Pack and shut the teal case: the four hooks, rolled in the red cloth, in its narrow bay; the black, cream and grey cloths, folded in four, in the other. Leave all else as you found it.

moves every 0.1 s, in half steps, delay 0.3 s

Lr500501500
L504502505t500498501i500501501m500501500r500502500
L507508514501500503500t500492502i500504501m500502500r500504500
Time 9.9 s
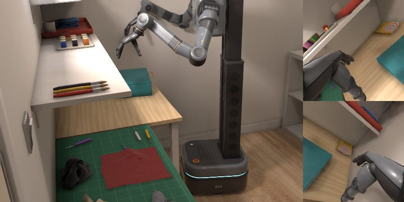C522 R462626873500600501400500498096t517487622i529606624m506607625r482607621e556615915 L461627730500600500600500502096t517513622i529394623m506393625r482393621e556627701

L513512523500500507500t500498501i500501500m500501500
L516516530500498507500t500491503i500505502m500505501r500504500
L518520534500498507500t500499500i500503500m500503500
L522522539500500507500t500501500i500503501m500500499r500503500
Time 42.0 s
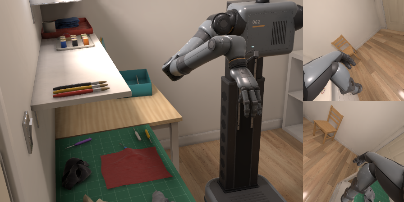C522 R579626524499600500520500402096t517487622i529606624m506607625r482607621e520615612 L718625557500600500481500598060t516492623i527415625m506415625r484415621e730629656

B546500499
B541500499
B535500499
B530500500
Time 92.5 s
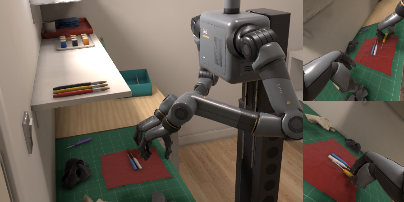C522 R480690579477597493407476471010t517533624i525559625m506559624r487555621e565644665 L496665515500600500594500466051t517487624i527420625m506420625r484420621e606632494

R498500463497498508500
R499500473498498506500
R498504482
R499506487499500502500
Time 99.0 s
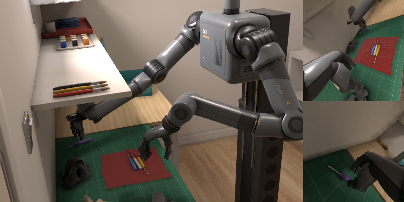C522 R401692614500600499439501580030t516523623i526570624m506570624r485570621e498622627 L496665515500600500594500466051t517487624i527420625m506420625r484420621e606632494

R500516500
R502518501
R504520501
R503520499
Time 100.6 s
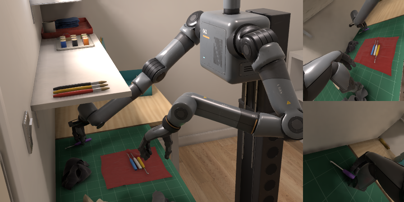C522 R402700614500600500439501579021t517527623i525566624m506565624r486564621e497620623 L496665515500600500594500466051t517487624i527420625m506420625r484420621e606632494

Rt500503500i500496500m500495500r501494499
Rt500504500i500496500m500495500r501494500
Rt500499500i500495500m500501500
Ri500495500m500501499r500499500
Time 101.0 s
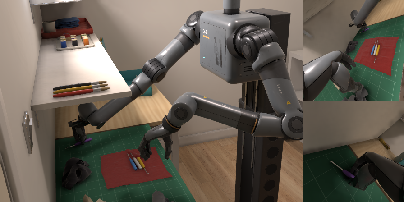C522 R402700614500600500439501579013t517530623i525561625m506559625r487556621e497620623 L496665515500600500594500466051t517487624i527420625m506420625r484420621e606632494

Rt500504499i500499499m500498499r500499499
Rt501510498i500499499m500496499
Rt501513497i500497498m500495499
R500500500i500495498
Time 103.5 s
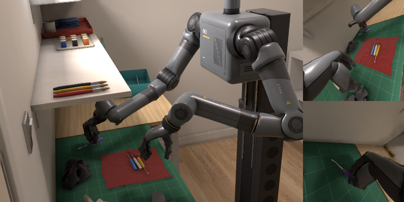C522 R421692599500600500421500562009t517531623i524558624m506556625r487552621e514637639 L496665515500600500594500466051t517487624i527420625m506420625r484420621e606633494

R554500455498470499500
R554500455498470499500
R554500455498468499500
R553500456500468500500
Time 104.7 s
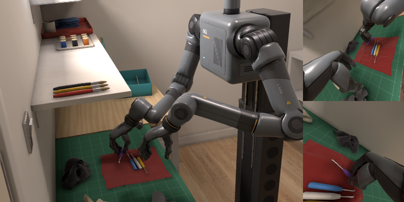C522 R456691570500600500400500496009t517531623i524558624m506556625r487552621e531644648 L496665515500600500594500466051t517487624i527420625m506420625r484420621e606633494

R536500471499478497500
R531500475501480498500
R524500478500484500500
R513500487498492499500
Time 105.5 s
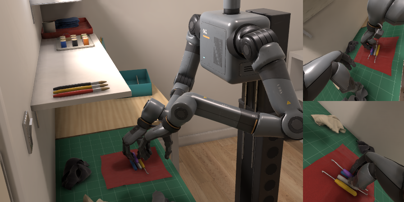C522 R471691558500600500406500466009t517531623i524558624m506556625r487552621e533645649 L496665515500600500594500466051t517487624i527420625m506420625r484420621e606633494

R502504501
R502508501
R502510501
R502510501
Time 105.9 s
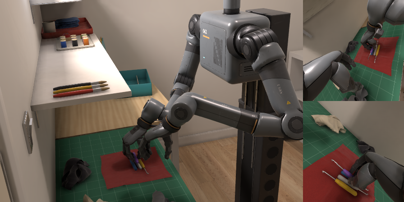C522 R471691558501600500406501466009t517531623i524558625m506556625r487552621e533645649 L496665515500600500594500466051t517487624i527420625m506420625r484420621e606633494

R503510499
R503508499
R500506500
hold
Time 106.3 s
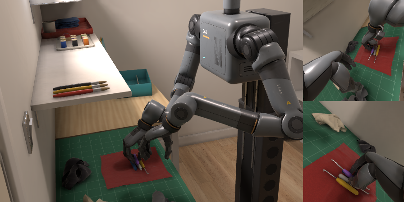C522 R471693558501600500406501466009t517531623i524558625m506556625r487552621e533645649 L496665515500600500594500466051t517487624i527420625m506420625r484420621e606633494

hold
hold
Rt500505499i500498500m500497499
Rt501500500i500499500m500499500
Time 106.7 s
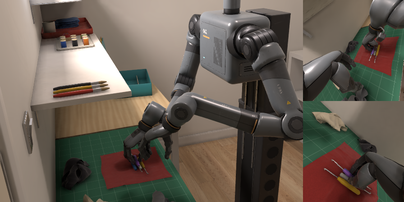C522 R472695558501600500406501466009t517531623i524558625m506556625r487552621e533645649 L496665515500600500594500466051t517487624i527420625m506420625r484420621e606633494

Rt500499500i500501500m500501500r500501500
Rt500499500i500502500m500502500r500502500
Rt500498500i500503500m500503500r500503500
Rt500498500i500503500m500503500r500504500
Rt500496500i501506500m500508500r499508500
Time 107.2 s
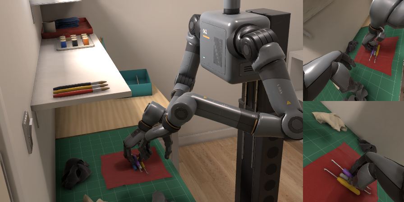C522 R472695558501600500406501466011t517530624i524558625m506556625r487552621e533645649 L496665515500600500594500466051t517487624i527420625m506420625r484420621e606633494

Rt500499500r499509500
Rr499509500
hold
hold
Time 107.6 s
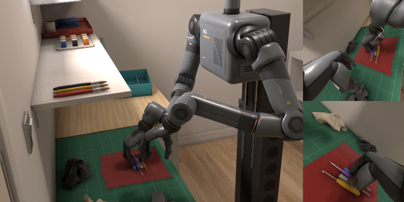C522 R472694558501600500406501466018t517527624i525562625m506561625r487557620e533645649 L496665515500600500594500466051t517487624i527420625m506420625r484420621e606633494

hold
R502490501i500501500m500501500r500501500 L499508504500498500500t500498500i500501500m500501500r500502500
R502482501t500499500r500502500 L500516507500496500500t500494500i500503500m500502500r500503500
R500476500i500501500m500501500e492496504 L499522512500494500500t500499500i500501500m500501500r500503500
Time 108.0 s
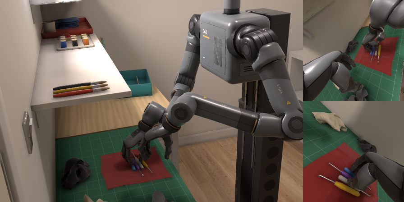C522 R472694558501600500406501466022t517527624i525566625m506566625r486566620e533645649 L496665515500600500594500466051t517487624i527420625m506420625r484420621e606633494

R500472500i500502500m500502500 L500526514500492500500t500496500i500503500m500502500r500504500
R500474500i500501500 L499528516500490500500t500499500m500502500r500502500
R503482499t500499500 L498528518501490498500t500498500m500501500r500503500
R505492503 L499528519500490500500t500494499i500504499m500502499
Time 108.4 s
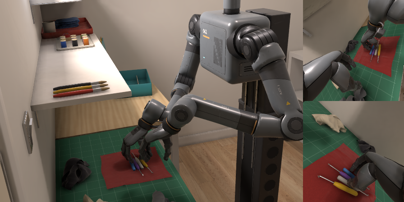C522 R472691558501600500406500466024t517527624i525567625m506567625r486567621e533645649 L496668516500600500595500468046t517483624i526422625m506421625r485422621e606634496

R506500509500498500500 L500528522500490500500t500498500i500503500m500504500r500502500
R511504517 L502528526500488500500t500497500i500502500m500502500
R515504524500498500500 L503528528500488500500t500500501r500502500
R518504531500498500500 L503528531499488502500t500499500i500501500m500501500r500501500
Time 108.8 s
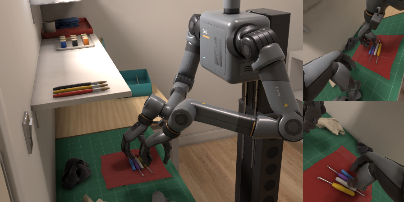C522 R472687558501600500406501466026t517526624i525568625m506568625r486568621e533645650 L496674520500600500597500476041t517481623i526425625m506423624r485425621e607637501

R520506535500496500500 L504530534500486500500t500495499i500504500m500502500r500502500
R521508541 L505532535500486500500t500499500i500501500m500501500r500501500
R522508543500496500500 L505530535500486500500t500496500i500502500m500501500r500502500
R525508546500496500500 L505528535500486500500t500501500m500502500r500501500
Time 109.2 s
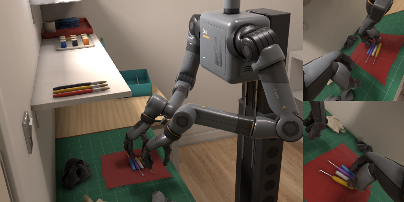C522 R475688563500600500407500464026t517526624i525568625m506568625r486568621e536645655 L496681526500600500599500484037t517479624i526427625m506425624r485427621e608640508

R525508546500496500500 L505526535500486500500t500498500i500502500m500501500r500502500
R523510544 L505526532500488500500t500494499i500504500m500502500r500501500
R523510542500496500500 L505526532500488500500t500501500i500499500m500501500r500502500
R521510541e516482544 L504522529499490502500t500498500i500502500m500502500r500501500
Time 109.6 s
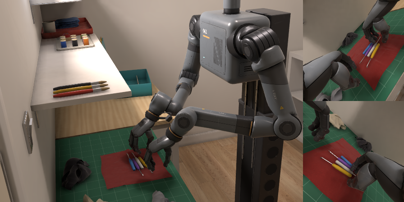C522 R480690573500600500408500461026t517526624i525568625m506568625r486568621e541643665 L498688534501600500600499495031t517475623i526429625m506427624r485429621e610643518

R520508538501498498500 L505518525500490500500t500502501i500501500m500502500r500502500
R517508533501498498500 L504516522500492500500t500499500i500501500m500501500r500501500
R512508525500498500500 L502512518500494500500t500494499i500503499m500502500
R507504514 L502506508t500501500i500499500
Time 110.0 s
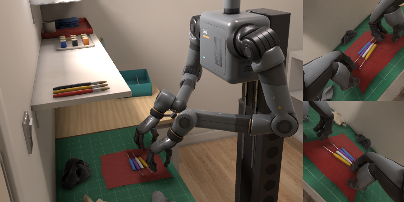C522 R485692582500600500409500459026t517526624i525568625m506568625r486568621e546640675 L499693541500600500600500504028t517474623i526431625m506429624r485431621e611644527

L502502501i500499500
hold
hold
R498504499 L500504500
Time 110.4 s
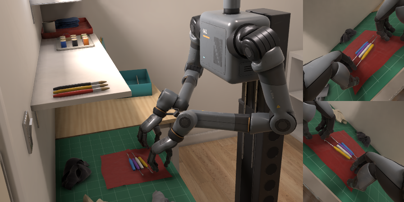C522 R488693588500600500409500458026t517526624i525568625m506568625r486568621e549637680 L499695545500600500600500509023t517471623i525433624m506431624r486432621e611644531

R498506499 L500508500
R498510499 L500512500
R498512499 L500514500
R498514499 L500516500
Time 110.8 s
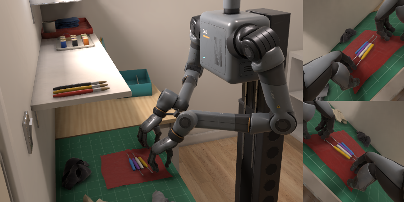C522 R488694588500600500409500458026t517526624i525568625m506568625r486568621e549638680 L499696545500600500600500509027t517475624i525432624m506432624r486432621e612644531

R498516499 L502518501
R500516500 L502516501
R499514502 L500514500
R499512502 L500514500
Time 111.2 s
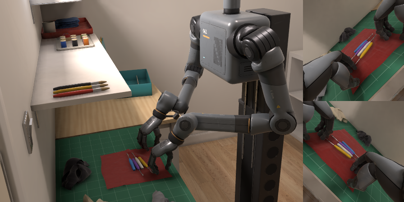C522 R487696588500600500409500458026t517526624i525568625m506568625r486568621e549638679 L499699545501600500600499509027t517475624i525432624m506432624r486432621e611644532

R498508499 L499510502
hold
Ri500501500 Lt501499500
hold
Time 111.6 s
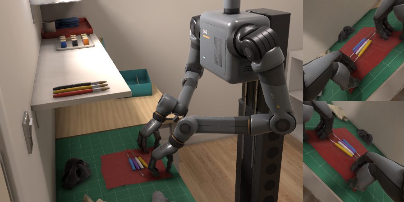C522 R487699588500600500409500458026t517526624i525567625m506568625r486568621e549638678 L500702545500600500600500509027t516475624i525432624m506432624r486432621e611644532

Ri500502500
Rt500501500i500501500m500499500r500498500 Lt501498500i500502500m500501500r500501500
Rt500505499i500498500r501494500 Lt501494499r500505500
Rt500509498i500496499m500497499 Lt502487497i500505499m500503499
Rt500509498i500495499 Lt502482496i499508498m500504499
Rt500497501i500500501m500499500r500504500 Lr500502500
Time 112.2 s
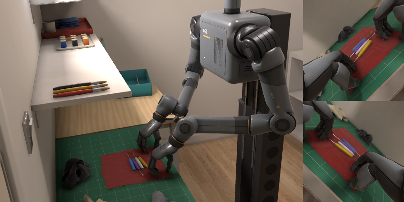C522 R487699587499600500409500458025t517526624i525567624m506568625r486567621e549638678 L499702545500600500600500509027t516475623i525432624m506432624r486432621e611644532

Ri500501501m500501501 Lt500495499r500502500
Ri500502501 Lt499513503i500498501m500498501r500496500
Rt500499500i500501500r500499500 Lt499511503i500496501r500498500
Rm500499500r500499500 Lt499510503i500498502m500499502r500498500
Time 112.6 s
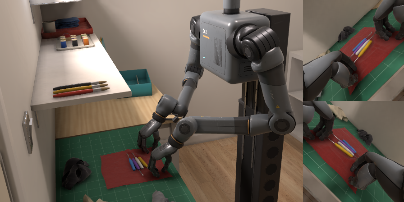C522 R486699587500600500409500458015t517533622i525565624m506565624r486563621e549639678 L499702545500600500600500509008t518460620i525435624m506436623r486437621e611644532

Ri500499500 Lt500505501
Rt500503500r500496500 Lt500503501i500498501m500499501r500503500
Rt500509498i500495499m500497499r500495500 Lt500495499i500502499m500502499r501506500
Rt501515496i499492498m500495498 Lt501489498i500504499m500503499
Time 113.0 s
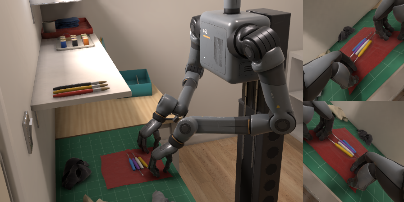C522 R487699587499600500409499458022t517528623i525566625m506567625r486565621e549638678 L499702545500600500600500509016t517467622i525436624m506435624r486435621e611644532

Rt501514495i499491497m500495498r500497500 Lt501490498i500504499
Rt501508497i500494498m500497499 Lt501487496i499507498m500503499
Rt500504499i500496499m500498500r500498500 Lm500503499r500501500
Rt499488505i500505503m500501502r500501500 Lt500497500m500502500r500501500
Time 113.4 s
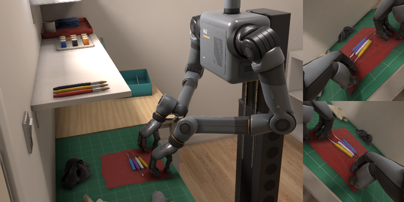C522 R487699587500600500409500458010t517536622i525563624m506564624r486561621e549638678 L499702545500600500600500509014t517467623i525436624m506437624r486440621e611644532

Rt499489504i500505502m500502501r500499500 Lt500498500i500506499r500501500
Rt500500501i500500501m500499500r500498500 L506506499m500501500r500501500
Rt499497501i500502501m500499501r500501500 Lt499512503i500499501m500499501r500497500
Rt500498501i500503501m500501501r500499500 Lt499510503i500497501m500498501r500501500
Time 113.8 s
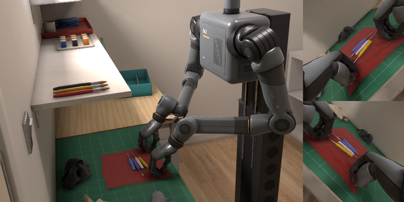C522 R487700587500600500409500458001t518542620i525558623m506561623r486559621e549639678 L499702545500600500600500509000t518455619i525440623m506440623r486441621e611644532

Rt500503499i500499500m500499500r500497500 Lt500504502i500499500m500499501r500502500
Rt501511497i500496499m500497499 Lt501493498i500503499m500501499
Rt502518493i499492497m500495498 Lt501486496i499507498m500503499
Ri499492497 Lt502485494i499509497m500504498
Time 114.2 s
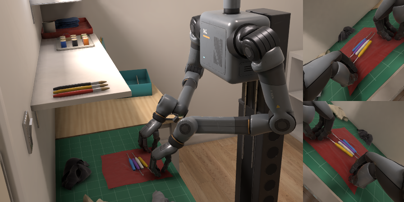C522 R487700587500600500409500458008t517535623i525558624m506561624r486559621e549638678 L499702545500600500600500509006t517462622i525440624m506440624r486440621e611644532

Rt501509497m500497499r500499500 Lt501490496m500503499
Rt499490504i500500502m500500502r500501500 Lm500502499r500501500
Rt500495502i500500501m500502501r500499500 Lt499511504i500496501m500498502r500499500
Rt500492503i500502501m500501501r500501500 Lt499509504i500498501m500497502r500501500
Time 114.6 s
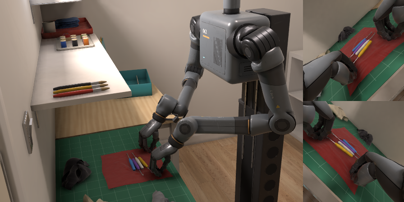C522 R487700587500600500409500458000t518547619i524556623m506557623r487556621e549638678 L499702545500600500600500509000t518452619i525441624m506442623r487443621e611644532

Ri500501501m500500501 Lt500501501i500503500m500499501
Lt502488496i499508498m500503499
Rm500499500 Lt502486494i499509497m500504498r500501500
Rt500504500i500496500m500495500r500496500 Lt501489496i499509497m500504499r500501500
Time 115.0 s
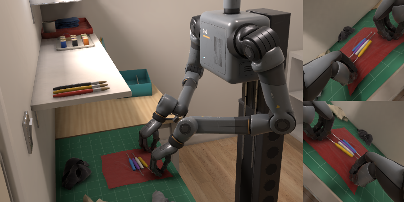C522 R487699587500600500409500458000t517541622i524556624m506558624r487555621e549638678 L499702545500600500600500509000t517458622i525441624m506442624r487443621e611644532

Ri500495500m500495500 Lt501492496r500502500
Rt500504500i499494500m500495500r500495500 Lt499506504i500498501m500502502r500505500
Rt500504500i499493498m500494499r500495500
Rt500504500r500495500 Lt500504503m500504501r500505500
